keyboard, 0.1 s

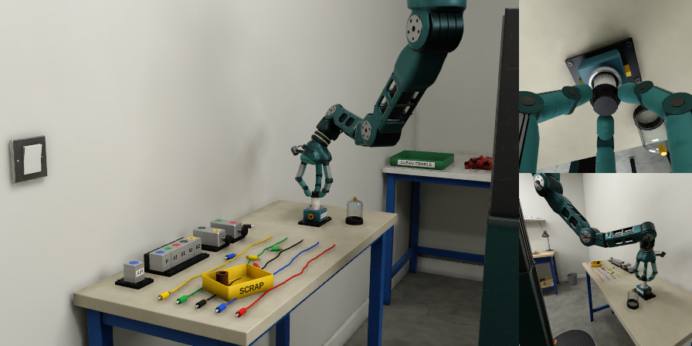R 178 420 1948, 1 100 0, 97 -1 24, 30, tips 0 -24 152, 20 12 152, -20 11 152. Base. Camera 519, 0 18 98, 100 0 0

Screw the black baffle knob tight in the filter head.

> a1 q10 x7 index -1 0 -1
